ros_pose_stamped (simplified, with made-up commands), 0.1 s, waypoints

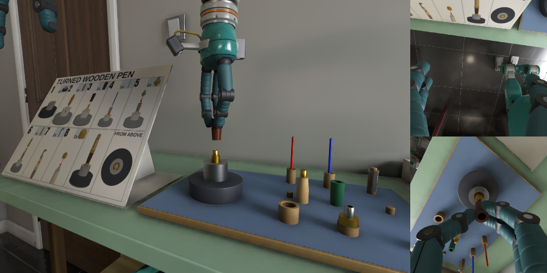R 507 143 930, 4 2 -100, 81 58 5, 6, tips 0 -11 144, 12 12 146, -12 13 146. L 352 390 1057, 0 0 -100, 0 -100 0, 126, tips 0 75 145, 12 -74 147, -12 -74 147. Head 22 7. Camera 177 34 940, 92 37 -12, 37 -93 0
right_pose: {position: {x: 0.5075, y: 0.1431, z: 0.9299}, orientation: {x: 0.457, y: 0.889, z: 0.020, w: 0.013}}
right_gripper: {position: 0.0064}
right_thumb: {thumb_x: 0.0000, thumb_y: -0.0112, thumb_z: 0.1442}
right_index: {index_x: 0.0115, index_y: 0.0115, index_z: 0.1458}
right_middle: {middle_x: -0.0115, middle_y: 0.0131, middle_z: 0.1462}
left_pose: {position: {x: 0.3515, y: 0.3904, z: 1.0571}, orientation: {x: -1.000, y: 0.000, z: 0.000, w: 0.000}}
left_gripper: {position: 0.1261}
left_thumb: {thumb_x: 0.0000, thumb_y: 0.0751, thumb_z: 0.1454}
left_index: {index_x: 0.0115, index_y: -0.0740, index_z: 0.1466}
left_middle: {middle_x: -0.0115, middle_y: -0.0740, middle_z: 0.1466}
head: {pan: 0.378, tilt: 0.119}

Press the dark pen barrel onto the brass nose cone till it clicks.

right_pose: {position: {x: 0.5081, y: 0.1426, z: 0.9299}, orientation: {x: 0.458, y: 0.888, z: 0.022, w: 0.014}}
right_gripper: {position: 0.0000}
right_thumb: {thumb_x: 0.0000, thumb_y: 0.0119, thumb_z: 0.1313}
right_index: {index_x: 0.0115, index_y: -0.0054, index_z: 0.1380}
right_middle: {middle_x: -0.0115, middle_y: -0.0063, middle_z: 0.1374}
left_pose: {position: {x: 0.3510, y: 0.3898, z: 1.0574}, orientation: {x: -1.000, y: 0.000, z: 0.000, w: 0.000}}
head: {pan: 0.367, tilt: 0.121}
